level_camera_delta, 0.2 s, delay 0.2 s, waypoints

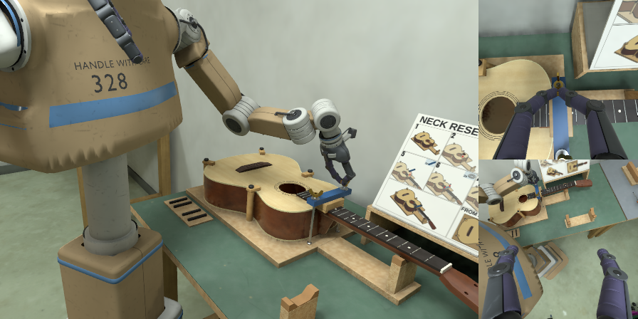R -151 26 514, 48 83 29, 34 13 -93, 126, tips 0 -74 146, 0 74 147. L 320 414 966, 39 88 27, 57 0 -82, 0, tips 0 7 145, 0 -7 146. Base. Camera 612, 1 35 94, 100 -4 0

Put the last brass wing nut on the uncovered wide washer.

R500500500 L499503499501499500500t500488493i500520488 B500501500
